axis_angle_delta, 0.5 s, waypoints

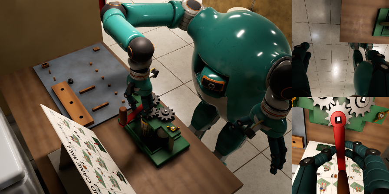R 470 -5 223, 7 3 -100, -27 96 1, 13, tips 0 -15 145, 12 15 146, -12 15 146. L 324 332 306, 0 0 -100, 0 -100 0, 126, tips 0 75 145, 12 -74 147, -12 -74 147. Base. Camera 803 507 928, -40 -56 -73, -83 56 2

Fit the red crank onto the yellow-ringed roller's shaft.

right position: 0.0 0.0 -1.2; rotation: 0.35 0.94 -0.06 0.4; gripper: 0.0; thumb: 0.0 2.9 -1.6; index: 0.0 -2.5 -1.2; middle: 0.0 -2.5 -1.3
left position: 0.0 0.0 0.0; rotation: 0.21 -0.28 -0.94 0.1
base: 0.0 0.1 0.0
